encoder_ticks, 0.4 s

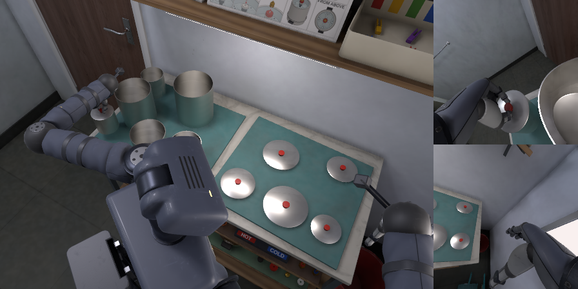R joints -12 137 33 114 110 -57 50, 486 -235 436, 0 0 -100, 100 0 0, 96, tips 15 -12 123, 21 106 124, 4 106 125, -13 107 122, -28 104 102. L joints 89 135 -98 102 50 -86 99, 40 753 170, -1 2 -100, 62 -79 -2, 6, tips 12 -32 123, 18 -60 125, 7 -45 62, -10 -43 56, -22 -42 51. Torso joints 730. Base. Camera 8 -252 1113, 31 51 -80, 86 -51 1
1915,3612,2426,3343,3303,1402,2618,96,15,-12,123,21,106,124,4,106,125,-13,107,122,-28,104,102,3064,3587,931,3207,2621,1072,3178,6,12,-32,123,18,-60,125,7,-45,62,-10,-43,56,-22,-42,51,730,0,0,2048

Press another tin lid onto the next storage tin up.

1915,3611,2425,3342,3303,1402,2617,96,15,-12,123,21,106,124,4,106,125,-13,107,122,-28,104,102,3040,3491,1008,2972,2669,1182,2945,0,19,-58,113,20,-33,113,7,-45,62,-11,-43,56,-21,-42,51,730,0,0,2048
